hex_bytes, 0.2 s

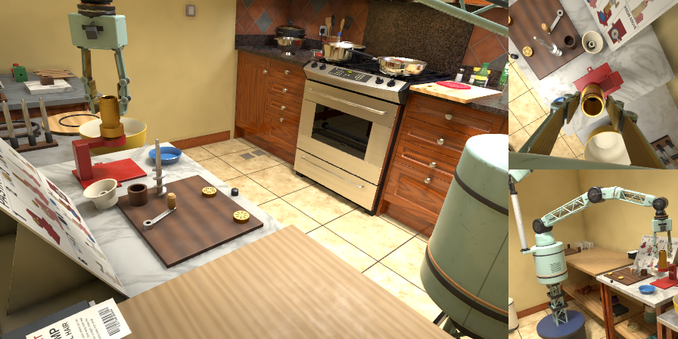R -400 299 964, 0 100 0, -100 0 -1, 66. Base. Camera 1299, 3 44 90, 100 -7 0

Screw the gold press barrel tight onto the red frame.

7FC8048038027FE4269F8800800800
